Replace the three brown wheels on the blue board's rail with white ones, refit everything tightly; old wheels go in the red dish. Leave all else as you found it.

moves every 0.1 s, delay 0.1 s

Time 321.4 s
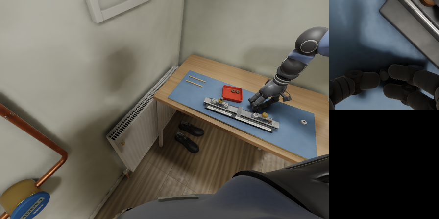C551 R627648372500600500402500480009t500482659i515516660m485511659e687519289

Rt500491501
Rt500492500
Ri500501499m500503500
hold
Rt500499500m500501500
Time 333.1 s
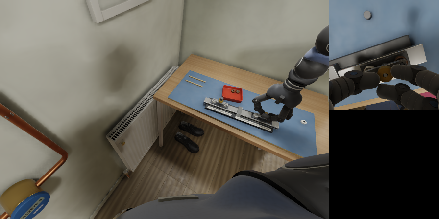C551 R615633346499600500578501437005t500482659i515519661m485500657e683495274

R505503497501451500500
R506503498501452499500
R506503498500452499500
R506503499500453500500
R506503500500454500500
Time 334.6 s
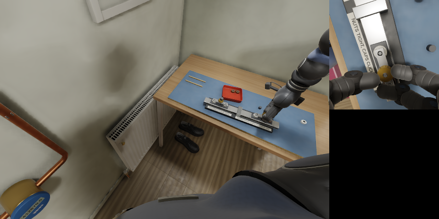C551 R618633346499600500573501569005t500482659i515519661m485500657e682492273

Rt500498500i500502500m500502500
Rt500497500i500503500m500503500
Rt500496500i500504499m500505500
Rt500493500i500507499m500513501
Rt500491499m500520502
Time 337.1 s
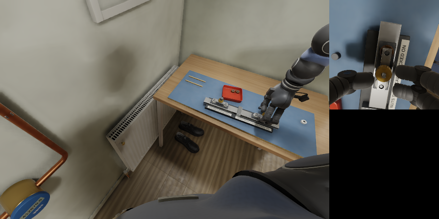C551 R615634349499600500447500415028t500474659i515525660m485524660e685500275

R505501501500549500500
R505501501500550500500
R505501500500549500500
R505502499500550501500
R505502499500550501500
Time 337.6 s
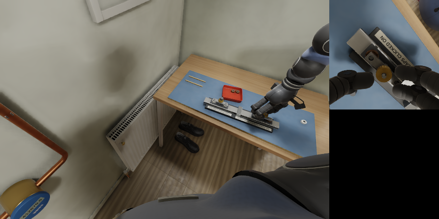C551 R617634349500600500400500490028t500474659i515525660m485524660e685501275

R505501498500550500500
R504501498499549500500
R504501498500547501500t500505500i500495500m500495500
R504501497500540501500
R503501497500529500500t500505500i500495500m500495500
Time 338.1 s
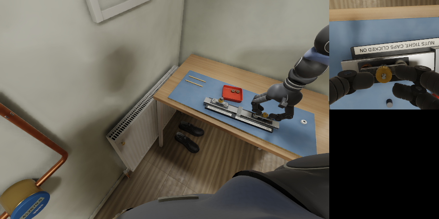C551 R618634349499600500430499572023t500476659i515522660m485522660e686502273

R501501498500515500500t500503500i500495500m500495500
R501501499500505500500t500503500i500495500m500495500
Rt500498500i500500499m500495500
Rm500495500
R502501499500496500500i500501499m500495500
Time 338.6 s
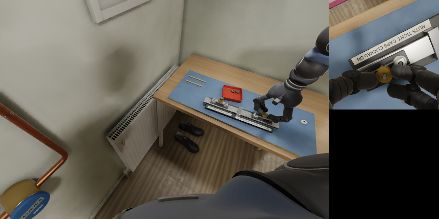C551 R618634349500600500446500584016t500478659i515519661m485514660e686502273

R501501500500487500500m500495500
R500501501500475500500m500495500
R500501501500463500500t500505499i500498500m500499499
R500501500500455500500t500508497i500495498m500497497e500506514
R499501500500452500500t500506500i500495500m500498500
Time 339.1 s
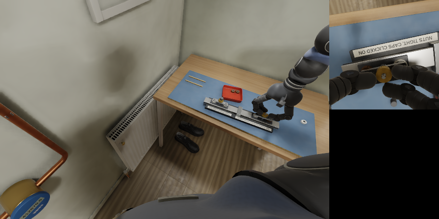C551 R618634349500600500412500547011t500480658i515519660m485508659e685502274

R498501500501451500500t500502499i500498499m500498500
R498501500501451500500t500504498i500495498m500497499
R498501499500452500500t500508495i500493496m500495497
R498501498500452500500
R498501498500451500500t500509495i500492496m500495498
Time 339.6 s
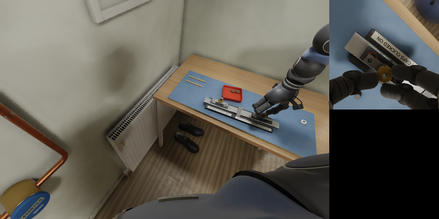C551 R616634349500600500408500460008t500481659i515519660m485503657e685501275

R498501497500452500500
R498501497500454500500
R499500497501462500500
R500500497501473500500
R500499497500486500500
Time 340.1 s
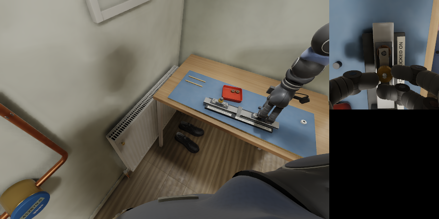C551 R615634348500600500459500409006t500481659i515519660m485500656e684500275

R501499498
R501498499
hold
R501499498
Rt500510495i500490496m500499500
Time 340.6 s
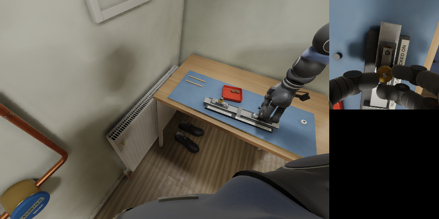C551 R615633348500600500463500407005t500481659i515519661m485499656e684499275

hold
hold
R500500498500490500500
R500500497500477500500
R500501496500465500500
R501501495500457500500
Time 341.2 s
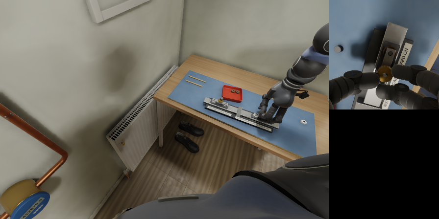C551 R615633348500600500492500400005t500482659i515519661m485499656e684499275

R501501495500453500500
R502502495501452500500
R503502495501451500500
R503502495500451500500
R504502496500452500500
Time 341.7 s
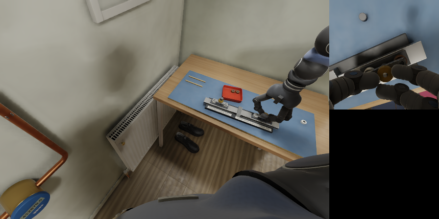C551 R615633346500600500572500431005t500482659i515520661m485499656e683496274

R504502497500451500500
R505502497500451500500e498500510
R505502498500453500500
R505501498500461500500i500488494
R504501499500471500500
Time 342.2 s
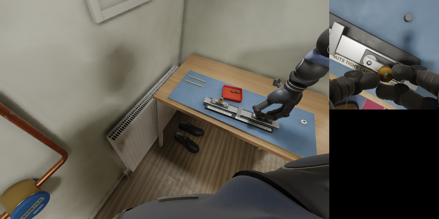C551 R617634346499600500600501508005t500482659i515520661m485499656e682493274

R503500499501483500500
R503499499
hold
R502499499
R502499499
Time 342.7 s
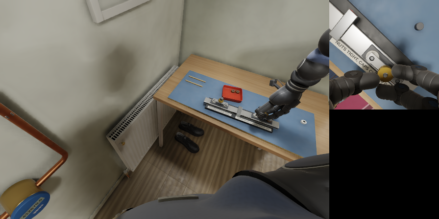C551 R617633346499600500597500523005t500482659i515520661m485499656e682492273

hold
hold
R502499499
hold
R502499499
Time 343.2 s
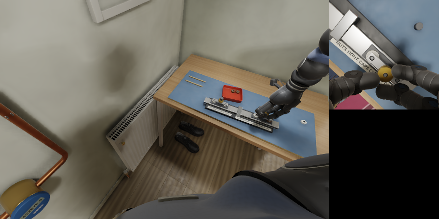C551 R617632346500600500597500522005t500482659i515520661m485499656e682492272

hold
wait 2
R502499499
R502497499
R502493499
R502491499
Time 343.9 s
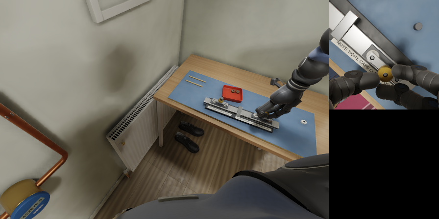C551 R617631346500600500597500522005t500482659i515520661m485499656e681490271

R504490500500503500500
R507492502500507500500
R513496507500517500500t500507496i500489494m500501501
R520500511500528501500t500504498i500491496m500503502
R527501515500537501500
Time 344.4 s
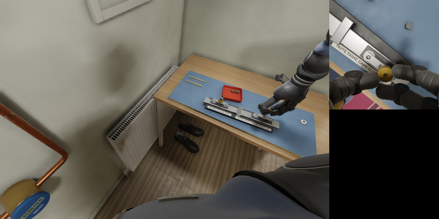C551 R621627348500600500600500504005t500482659i515520661m485499656e681489269

R532502518500544500500t500505497
R533506519500546500500t500506496i500490495m500499500
R532513518500546500500t500507496
R528523516500540500500t500508496i500489495m500498499
R524533513500533499500t500509495i500488494m500498499
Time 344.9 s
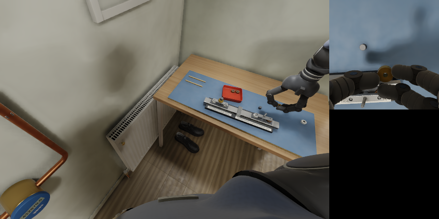C551 R636631358499600500572501431006t500482659i515520661m485500658e683494270

R515536508500521499500
R508534503500510499500
R503525500501503500500
R501517499
R501509498
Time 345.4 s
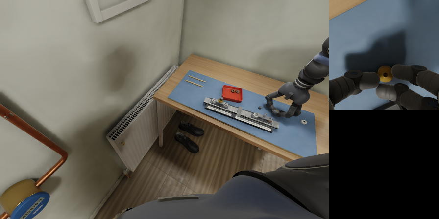C551 R641646361499600500551500414005t500482659i515520661m485499657e686503276

R501506499t500505497i500492496m500501500
R501505499t500502499i500497499m500501500
R501505499500500500500t500499500i500500501
Rt500497501i500502501m500502500
Rt500496500i500503500m500503500
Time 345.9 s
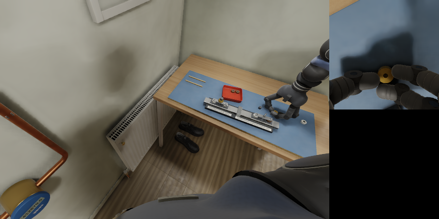C551 R642648361499600500551500414007t500481659i515521661m485500657e686504276

Rt500496500i500505500m500505500
R501501499t500490500i500511500m500520502
Ri500512500m500521503
Ri500510500
Rt500498500i500506499
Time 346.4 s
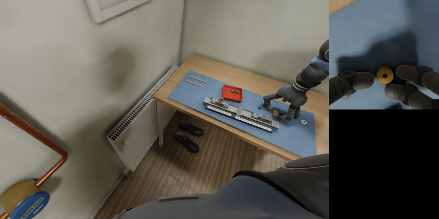C551 R641648361499600500551500414031t500471659i515531660m485519659e686504276

Rt500498500i500497500m500504501
Rt500504499
hold
Ri500495500
Rt500502500i500495500
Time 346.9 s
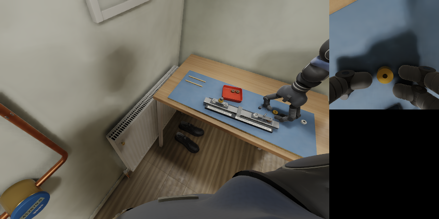C551 R641648361499600500551500414031t500473658i515529660m485524660e686504276

Rt500499500i500499500m500499500
Rt500503499i500498499m500496499
Rt500500499i500499500m500499500
Rt500503499i500496499m500497499
Rt500499501i500498500m500502500
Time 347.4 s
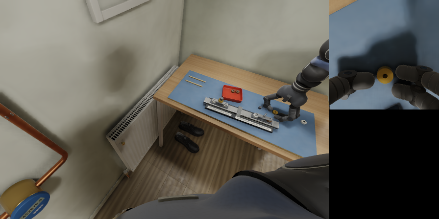C551 R641648361499600500551500414025t500475657i515524659m485522660e686504276

hold
Rt500499501
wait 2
R501496499t500503499i500499500m500498499
R501490499t500501500i500501500m500500501
R499479498500502500500t500503499i500498499m500498499
R496470497500505500500t500505498i500496499m500496499
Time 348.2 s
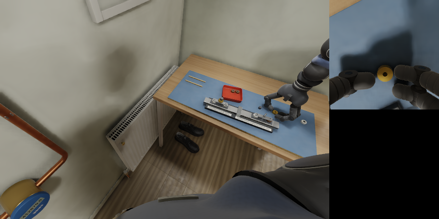C551 R641643361499600500550501414025t500476658i515523659m485523660e685501274

R489465492500515500500t500500501i500499501m500499500
R480464488500525500500t500498501m500501501
R473473483499532501500
R470483482499536501500
R469492481499538501500
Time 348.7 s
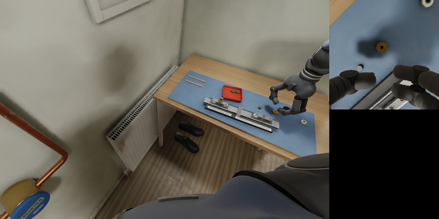C551 R630627355500600501506501400024t500476658i515522660m485523660e684495268

R468497481499539501500
R472500483500534501500
R481501488500524501500
R490502492499514501500
hold
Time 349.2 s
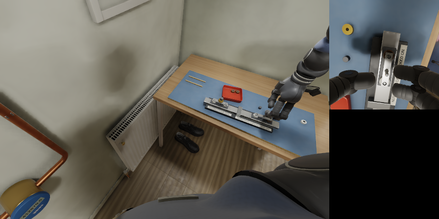C551 R617626347500600500456500410024t500476658i515522660m485523660e685498269

hold
R502501499500500500500
hold
hold
R501509499
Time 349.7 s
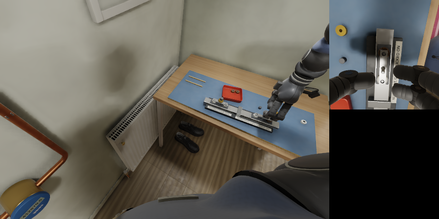C551 R617626347500600500455500411024t500476658i515522660m485523660e685498269

R501517500
R501522500
R502523499
R502521498
R502517499
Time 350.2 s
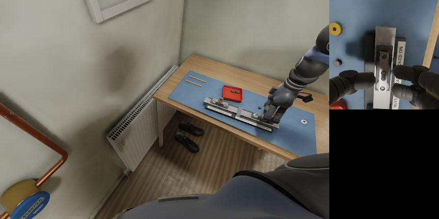C551 R616635347499600500455499411024t500476658i515522660m485523660e686504274

R501511499
R501507499
hold
R502502499
Rt500504500i500496500m500496500
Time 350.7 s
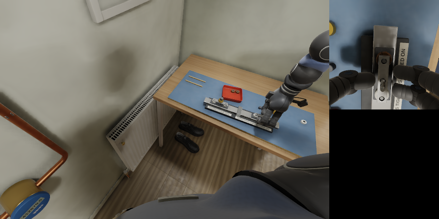C551 R616639347500600500455500411024t500476658i515522660m485523660e687505275

Rt500505500i500495500m500495500
Rt500505500i500495500m500495500
Rt500504500i500495500m500495500
Ri500495500m500495500
Rt500498500i500495500m500495500
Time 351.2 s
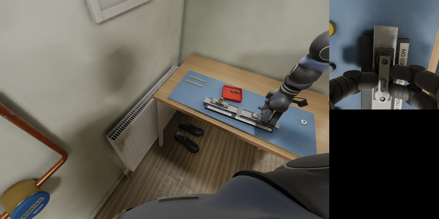C551 R617639347500600500455500411012t500481659i515516661m485516660e687505275

Rt500500499i500499499m500499499
Rt500504497i500497498m500497498
Rt500509496i500496497m500496497
Rt500509496i500494497m500494497
Rt500509497i500493497m500493497
